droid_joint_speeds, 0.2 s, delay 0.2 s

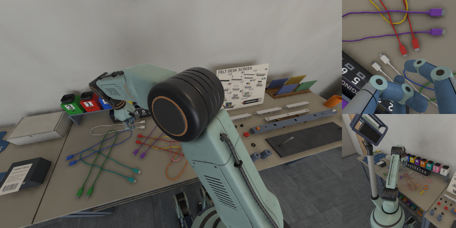R joints -37 30 75 -17 72 -58, 458 297 155, 2 -17 -98, -19 97 -17, 26, tips 0 28 102, 15 9 147, -15 9 147. Torso joints 146. Base. Camera 60 191 644, 64 -16 -75, -24 -97 0

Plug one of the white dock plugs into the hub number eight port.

[0.05, 0.68, -0.71, -0.41, 0.04, -0.37, 0.82, 0.000, 0.000, 0.000, 0.000, 0.000, 0.000, 0.000, 0.000, 0.000, 0.000, 0.000, 0.000, 0.00]
